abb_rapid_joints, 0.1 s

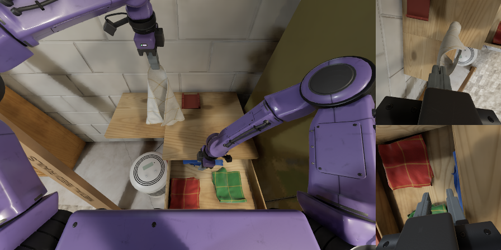R joints 123 12 30 126 -72 -21 1, 333 -68 885, -6 23 -97, 100 0 -6, 32. L joints 138 23 63 77 -24 -106 -12, 563 117 1290, 23 1 -97, -97 0 -23, 2. Torso joints 824. Base. Head 0 54. Camera 123 0 1530, 58 0 -81, 0 -100 0
T_ROB_R: MoveAbsJ [122.7,12.0,30.0,125.7,-72.4,-21.0,1.1], vmax, fine, tool0;
T_ROB_R: g_MoveTo 31.5;
T_ROB_L: MoveAbsJ [137.5,23.1,63.3,76.5,-24.0,-105.7,-11.5], vmax, fine, tool0;
T_ROB_L: g_MoveTo 1.8;
Set_torso [824.4];
Set_base [0.0,0.0,0.0];
Set_head [-0.1,54.4];

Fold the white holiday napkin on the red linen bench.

T_ROB_L: MoveAbsJ [136.6,17.2,63.6,69.9,-20.5,-107.9,-11.1], vmax, fine, tool0;
T_ROB_L: g_MoveTo 0.0;
Set_head [-0.1,54.2];
